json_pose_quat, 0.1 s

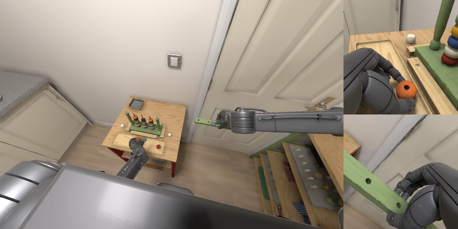R 459 -154 1096, 0 0 -100, 100 -2 0, 23, tips 12 21 104, 21 57 105, 6 57 105, -8 36 47, -18 35 43. L 398 315 826, 69 1 -73, 1 -100 -1, 14, tips 12 -21 104, 13 -58 105, 5 -38 53, -9 -36 47, -18 -35 43. Base. Head 12 54. Camera 124 15 1581, 57 12 -81, 21 -98 0
{"right": {"position": [0.459, -0.154, 1.096], "rotation": [0.000, -0.712, -0.702, -0.001], "gripper": 0.023, "thumb": [0.012, 0.021, 0.104], "index": [0.021, 0.057, 0.105], "middle": [0.006, 0.057, 0.105], "ring": [-0.008, 0.036, 0.047], "little": [-0.018, 0.035, 0.043]}, "left": {"position": [0.398, 0.315, 0.826], "rotation": [0.004, -0.929, -0.001, -0.370], "gripper": 0.014, "thumb": [0.012, -0.021, 0.104], "index": [0.013, -0.058, 0.105], "middle": [0.005, -0.038, 0.053], "ring": [-0.009, -0.036, 0.047], "little": [-0.018, -0.035, 0.043]}, "base": [0.000, 0.000, 0.000], "head": [0.210, 0.944]}

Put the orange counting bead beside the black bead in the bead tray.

{"right": {"position": [0.459, -0.154, 1.097], "gripper": 0.008, "thumb": [0.013, 0.037, 0.100], "index": [0.020, 0.050, 0.103], "middle": [0.005, 0.050, 0.103]}, "left": {"position": [0.398, 0.315, 0.817], "rotation": [0.003, -0.929, -0.001, -0.369], "gripper": 0.000, "thumb": [0.014, -0.033, 0.101], "index": [0.015, -0.045, 0.102], "middle": [0.005, -0.038, 0.052]}}
